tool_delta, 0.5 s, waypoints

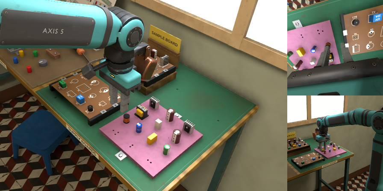R -33 507 577, -1 100 1, -71 -1 71, 32. Camera 561, 4 63 77, 100 -7 0

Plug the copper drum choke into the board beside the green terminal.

R494473511501500500500
